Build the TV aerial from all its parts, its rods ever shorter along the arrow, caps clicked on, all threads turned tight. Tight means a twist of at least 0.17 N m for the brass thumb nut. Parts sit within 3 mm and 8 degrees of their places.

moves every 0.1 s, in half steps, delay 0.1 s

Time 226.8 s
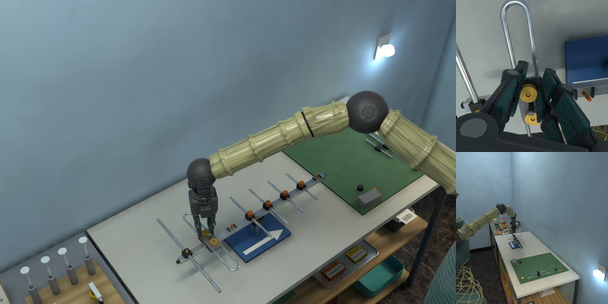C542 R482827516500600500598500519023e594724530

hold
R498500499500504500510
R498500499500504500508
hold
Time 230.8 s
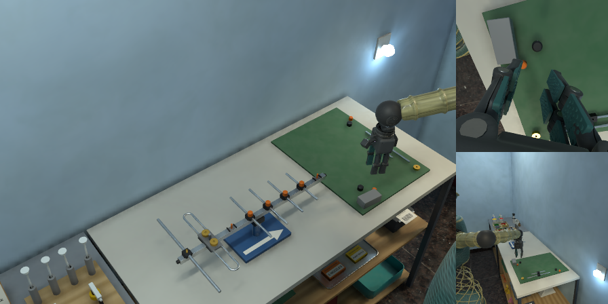C542 R637833595499600500481500598038e756747583

R588524547501474498500
R585524544501474498500
R583524543501476498500
R582524541501476498500e560638459
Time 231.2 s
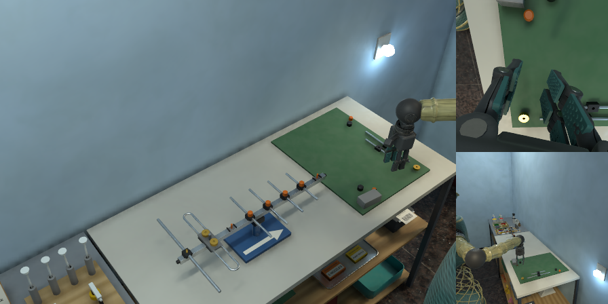C542 R656838605499600499461500592038e775775575

R583524543501476496500e551614454
R589524545501476496500e546592451
R578520539502478499500
R561514528502484499500
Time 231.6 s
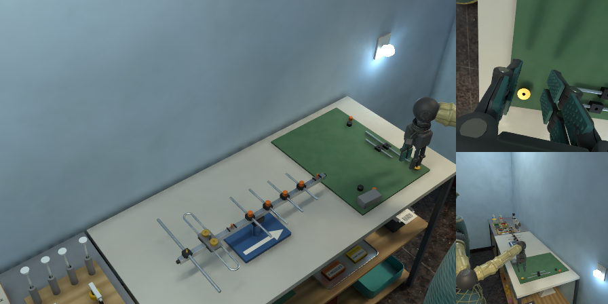C542 R674844615499600499445500583038e785798564

R534506518501490496500
R512500508
hold
R499496498
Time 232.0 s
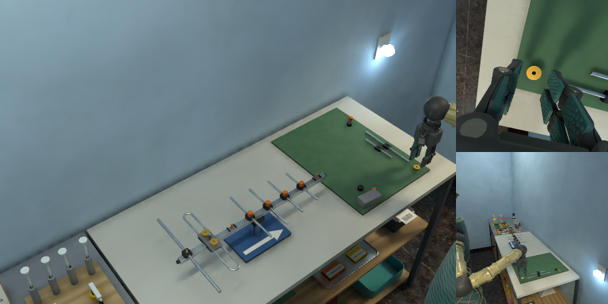C542 R681845618500600499439500579038e787801562

hold
hold
hold
R497500497
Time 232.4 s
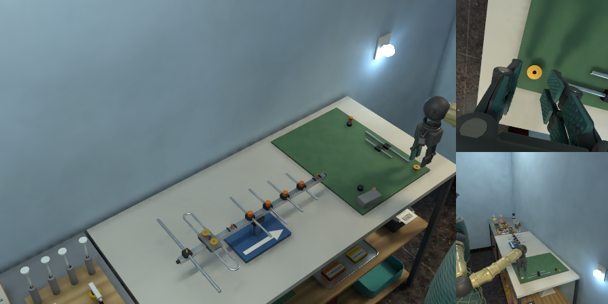C542 R681845618500600500439500579038e787800562

R497500497
hold
hold
hold
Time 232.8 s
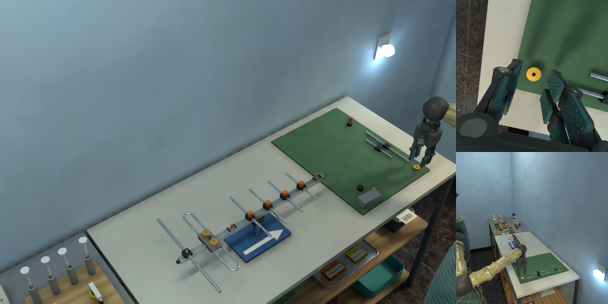C542 R680845617500600500439500580038e787800562

R497516503
R493528502
R494532500
R496532499
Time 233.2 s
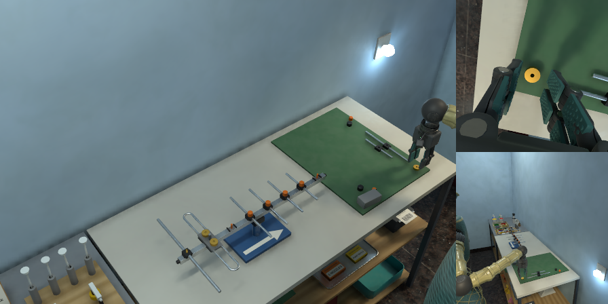C542 R680849618500600500439500580038e786799563

R499530498
R499524498e501512496
R501514498e504510495
Re501504498
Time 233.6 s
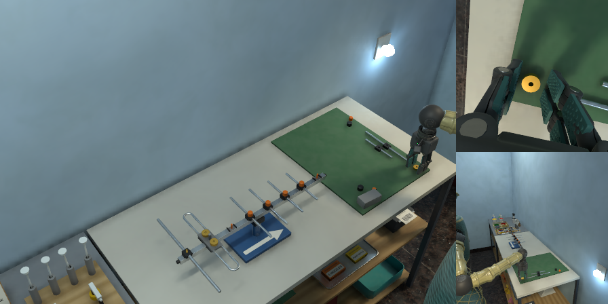C542 R680855618500600500439500580038e787800563

R500500500
R498500499502500501462
R498498499
R501498498500500500500
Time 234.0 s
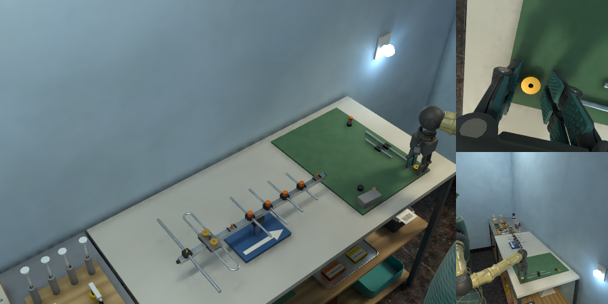C542 R680856618500600500439500580032e787800562

hold
R498498499
hold
hold
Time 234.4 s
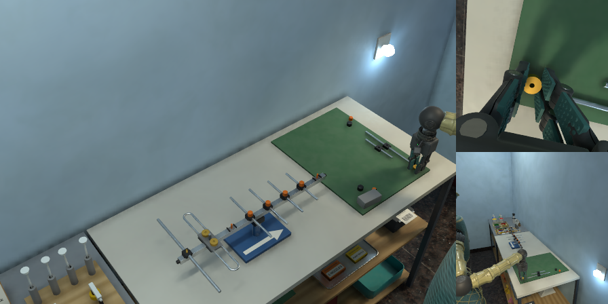C542 R680856618500600500439500580020e787800562

hold
hold
hold
R501498498
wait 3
R499478498
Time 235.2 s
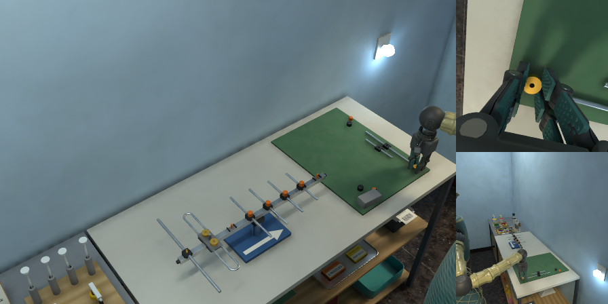C542 R680856618500600500439500580019e787801562

R493458496500498500500
R468454480500494500500
R440460464500490500500
R418466451500482500500
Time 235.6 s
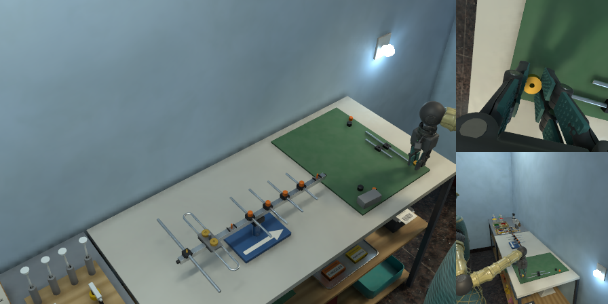C542 R675848616500600500437499578019e784793567

R410472445500472500500
R407474441500468500500
R405476441499468502500
R404476443499470502500
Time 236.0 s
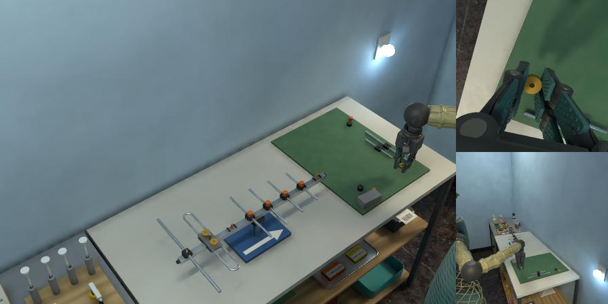C542 R656843604501600501422500563019e770768578

R406476443499470502500
R407476446499468502500
R409478446498468501500
R411478449498468501500
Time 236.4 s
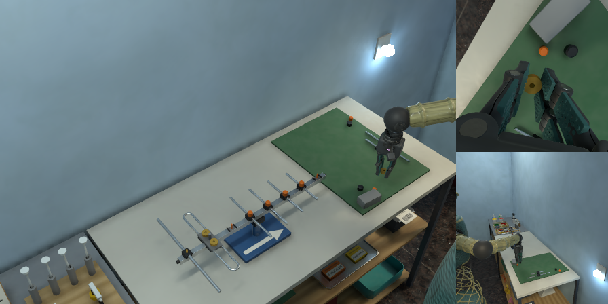C542 R635837591501600501410500543019e749745586

R411478449499468502500e401438519
R407478446499470502500e399450516
R406476443499470502500e397452511
R406476443499468502500e396454507
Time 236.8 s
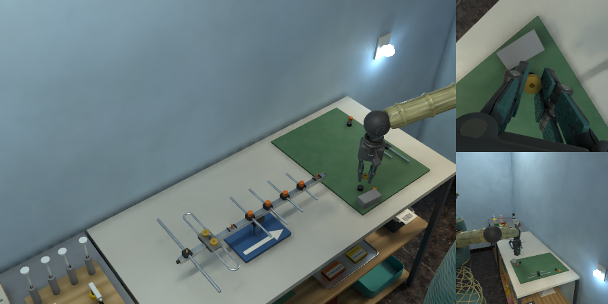C542 R616833580501600501402500521019e725732590

R408476444499468502500e397460503
R407478446499468502500e398466499
R407478446499468502500e399472496
R408476444499470502500e400474492
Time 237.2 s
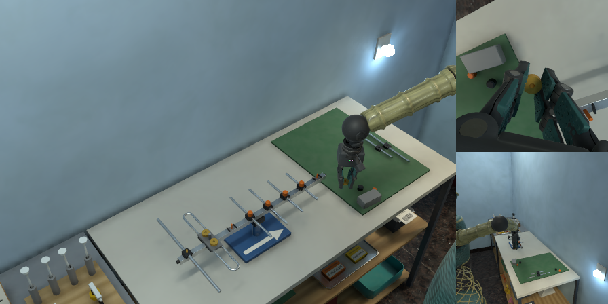C542 R596828567500600501400500497019e702723589

R406476443499470502500e401480490
R407476446500468500500e401486488
R407478446500468500500e404488485
R407478446499470502500e406490481
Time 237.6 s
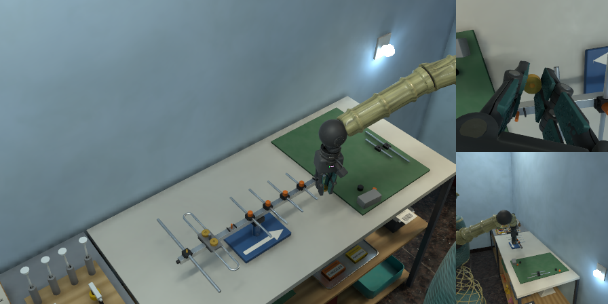C542 R576823555501600501404501473019e680719586

R408480444499470502500e408494479
R408480444499468502500e409498476
R410482445500468500500e410500474
R409482446500470500500e411504470
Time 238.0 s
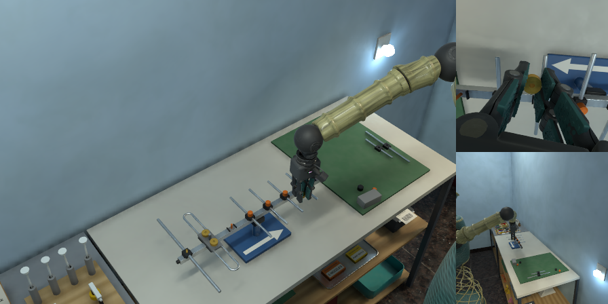C542 R555819543500600500413500451019e659718581

R407484446499470502500e411506468
R408488444499470502500e412512466
R408488444499470502500e413514462
R408490444499470502500e414516458
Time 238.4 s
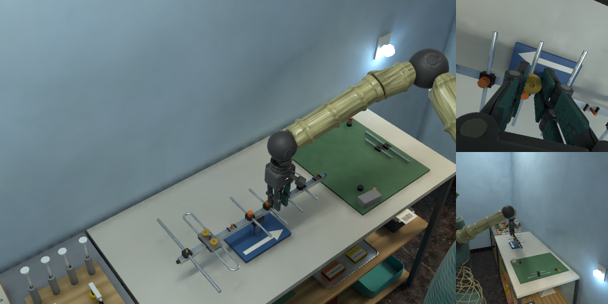C542 R535816530500600500427500432019e639721573

R408492444500468500500e415518456
R409494446500468500500e415524454
R407496446499470502500e417524449
R409498446501470502500e420526445
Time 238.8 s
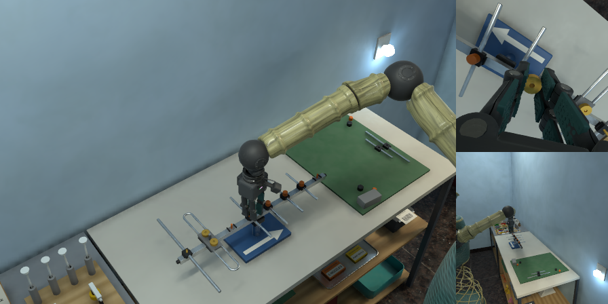C542 R514814518501600500445500416019e619726562

R410498445501470502500e421530443
R408500444501470502500e422532438
R407500446499470502500e424532432
R409500446499470502500e427536429
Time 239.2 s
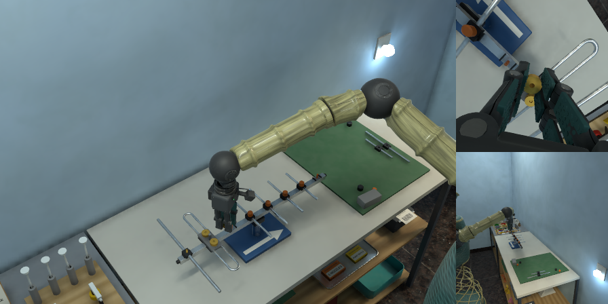C542 R494814505501600500466500406019e601733548

R413500448501472502500e431538428
R433500460501478502500
R453500474501484502500
R478498489
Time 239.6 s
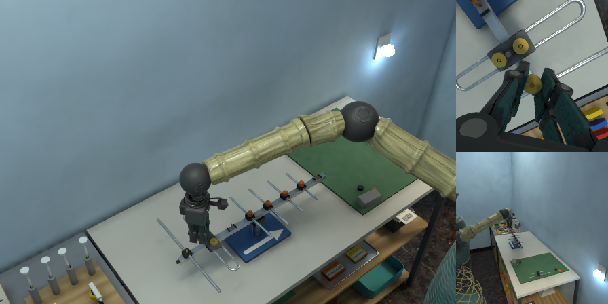C542 R477814495500600500485500401019e589740534

R494498498500498500500
hold
hold
hold
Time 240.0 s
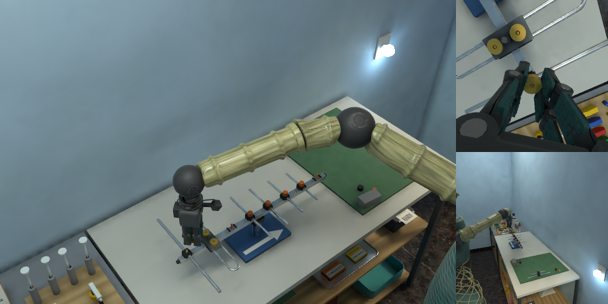C542 R475814494500600500487500401019e589740533

hold
R501500502
hold
hold
hold
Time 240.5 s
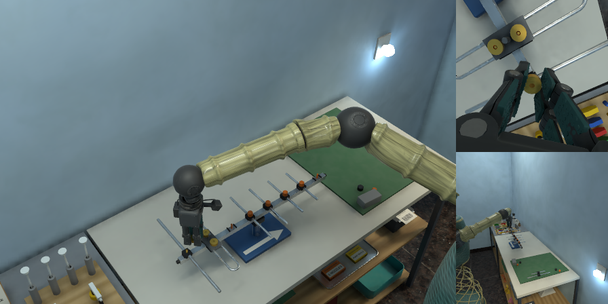C542 R475814495500600500487500401019e589740533

R487516496
R473534494
R473542494
R480536498
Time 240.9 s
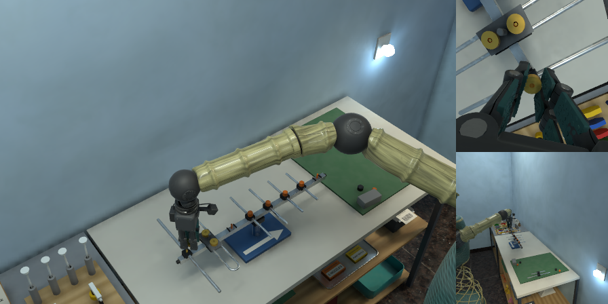C542 R471820494501600500487500401019e585745529

R492526500
R499516502
R500516500e500514506
R500518500
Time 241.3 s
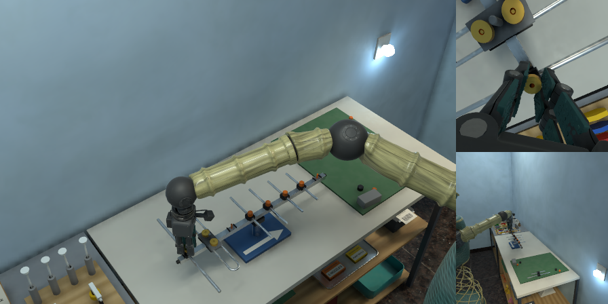C542 R470825494500600500487500401019e584748529

hold
R502504501
hold
hold
R500504500500544500500
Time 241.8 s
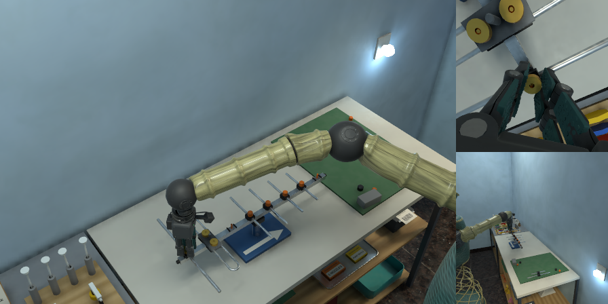C542 R470826494500600500487500401019e584749529

R500504500500590500500e500486492
R501504498502604501500
R501504498502606501500e500480487
R501502498500606500500
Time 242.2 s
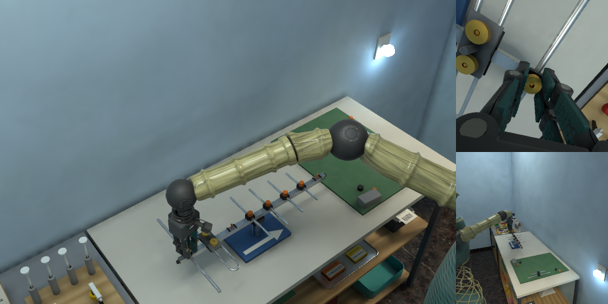C542 R470826494500600500424500435019e584745527

R500502500500606500500
R500502500502606501500e500480485
R501502498500606500500
R501502498500606500500
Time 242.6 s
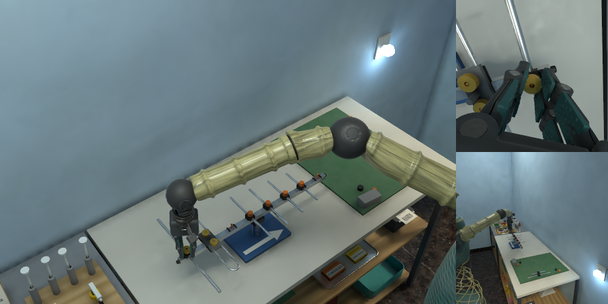C542 R470826494500600500401500510019e583741524

R501502498502606501500e499478481
R501502498502604501500
R501502498500604500500
R501502498500604500500e498478477
